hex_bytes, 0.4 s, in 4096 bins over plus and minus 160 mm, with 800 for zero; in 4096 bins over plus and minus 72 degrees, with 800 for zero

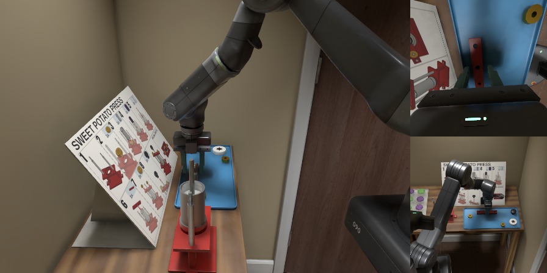R -39 464 749, 0 100 0, 100 0 -4, 42. Base. Camera 498, 0 43 91, 100 0 0

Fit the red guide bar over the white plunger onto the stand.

8037E58647FF7FF80EAE4800800800
